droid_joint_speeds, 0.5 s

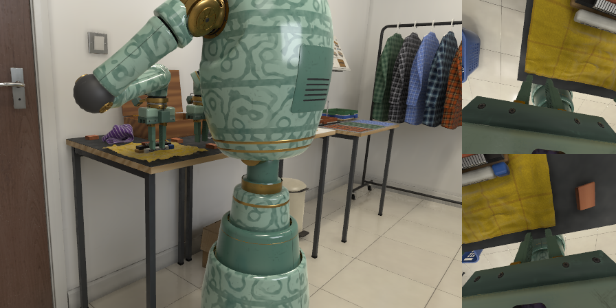R joints 47 18 -77 116 94 -132 -46, 301 -26 858, 0 0 -100, 1 -100 0, 26. L joints 36 43 -62 130 91 -126 -64, 301 169 857, 0 0 -100, 0 -100 0, 26. Torso joints 359. Base. Camera -626 868 1094, 64 -73 -22, -75 -66 4

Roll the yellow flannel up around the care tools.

[-0.19, -0.01, 0.05, -0.12, -0.27, 0.12, -0.23, 0.77, -0.19, -0.04, 0.03, -0.11, -0.28, 0.15, -0.20, 0.76, 0.001, 0.000, 0.000, 0.000]
